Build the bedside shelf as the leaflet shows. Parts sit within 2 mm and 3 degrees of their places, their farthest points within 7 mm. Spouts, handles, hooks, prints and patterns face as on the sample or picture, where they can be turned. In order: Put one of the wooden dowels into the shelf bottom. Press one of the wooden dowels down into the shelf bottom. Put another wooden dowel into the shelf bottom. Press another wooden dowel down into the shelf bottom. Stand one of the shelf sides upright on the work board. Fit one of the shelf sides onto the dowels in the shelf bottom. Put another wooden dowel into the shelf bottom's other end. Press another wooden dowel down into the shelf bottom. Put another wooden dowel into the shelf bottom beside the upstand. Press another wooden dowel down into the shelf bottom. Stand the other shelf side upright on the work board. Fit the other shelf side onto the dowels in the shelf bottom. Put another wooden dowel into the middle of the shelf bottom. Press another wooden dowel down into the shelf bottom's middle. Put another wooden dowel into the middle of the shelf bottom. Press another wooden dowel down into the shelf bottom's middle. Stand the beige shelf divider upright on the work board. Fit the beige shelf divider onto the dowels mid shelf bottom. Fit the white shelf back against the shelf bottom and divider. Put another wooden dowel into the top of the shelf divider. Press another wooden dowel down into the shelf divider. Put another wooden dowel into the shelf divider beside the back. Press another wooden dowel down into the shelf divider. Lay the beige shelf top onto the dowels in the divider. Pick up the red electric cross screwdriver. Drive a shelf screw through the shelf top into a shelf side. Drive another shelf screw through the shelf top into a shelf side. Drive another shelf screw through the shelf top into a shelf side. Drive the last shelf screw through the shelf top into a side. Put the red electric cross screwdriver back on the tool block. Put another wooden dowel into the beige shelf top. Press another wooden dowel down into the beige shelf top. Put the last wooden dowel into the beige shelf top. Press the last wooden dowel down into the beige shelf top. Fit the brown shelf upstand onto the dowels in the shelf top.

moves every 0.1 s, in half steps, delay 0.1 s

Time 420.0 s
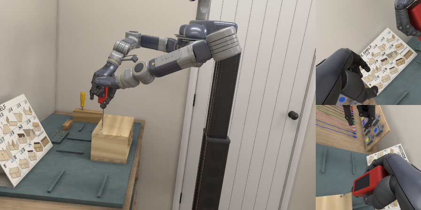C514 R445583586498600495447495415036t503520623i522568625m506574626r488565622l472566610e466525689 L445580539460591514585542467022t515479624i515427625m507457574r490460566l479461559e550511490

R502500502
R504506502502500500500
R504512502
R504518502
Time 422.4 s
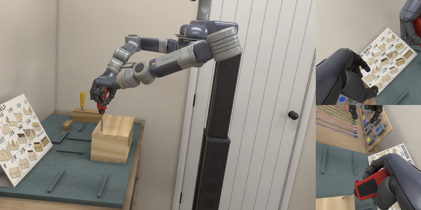C514 R445591584497600493448492415025t485526617i524559623m508573625r487569622l472564610e466530688 L445579538460591514585542467022t515479624i515427625m507457574r490460566l479461559e549511490

hold
R505530509
R505532509
R505530511504502496500
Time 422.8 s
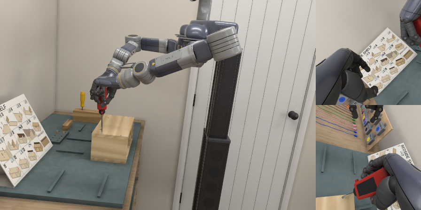C514 R445591585496600494448493415025t488525618i527558623m508574626r487567622l472564610e466530688 L445579539460591514585542467022t515479624i515427625m507457574r490460566l479461559e549511490

R505530511
R505530511
R505530511
R505530511
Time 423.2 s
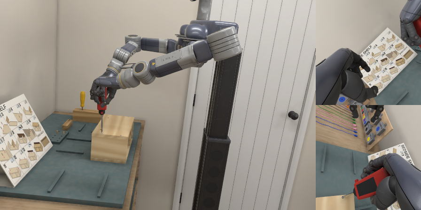C514 R445592585496600494449493415025t488525618i527558623m508574626r487567622l472564610e466530688 L445579539460591514585542467022t515479624i515427625m507457574r490460566l479461559e549511490

hold
R505530511
R505530511
hold
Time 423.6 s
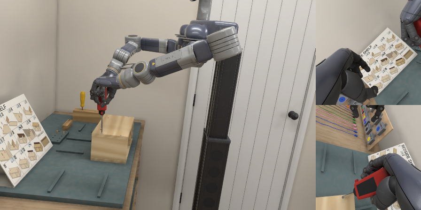C514 R445592585496600494449493414025t488525618i527558623m508574626r487567622l472564610e466531688 L445579539460591514585542467022t515479624i515427625m507457574r490460566l479461559e549511490

R505530511
hold
R505530511
hold
